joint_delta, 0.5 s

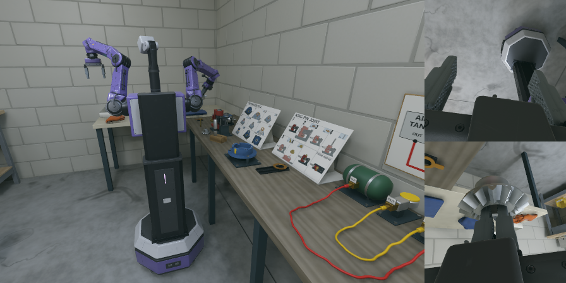R joints 152 -2 -45 91 87 -93 103, 533 -407 314, 41 43 -80, -72 69 0, 8. L joints 162 -16 -53 75 74 -133 6, 416 395 484, 0 0 -100, 0 -100 0, 94. Torso joints 700. Base. Camera -1334 30 556, 91 -26 -34, -27 -96 -1

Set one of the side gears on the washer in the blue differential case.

R585486380641477277303512 L500501499500500501499500 B500500500
